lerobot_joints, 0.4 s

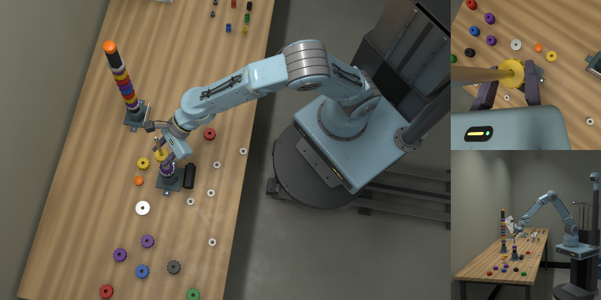R joints 9 30 -22 110 -67 -29 -107, 628 -209 945, 74 -6 -67, -9 -100 -1, 39. Torso joints 444. Base. Camera 760 268 2211, -21 -27 -94, -80 60 1
{"j1.pos": 8.7, "j2.pos": 30.2, "j3.pos": -21.7, "j4.pos": 110.4, "j5.pos": -66.7, "j6.pos": -29.3, "j7.pos": -106.8, "grip.pos": 55, "t1.pos": 444.2, "forward.pos": 0.0, "left.pos": 0.0, "turn_left.pos": 0.0}

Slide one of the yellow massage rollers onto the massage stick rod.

{"j1.pos": 7.6, "j2.pos": 38.2, "j3.pos": -23.5, "j4.pos": 113.0, "j5.pos": -47.1, "j6.pos": -36.4, "j7.pos": -121.5, "grip.pos": 42, "t1.pos": 444.3, "forward.pos": -0.2, "left.pos": 0.2, "turn_left.pos": 0.0}
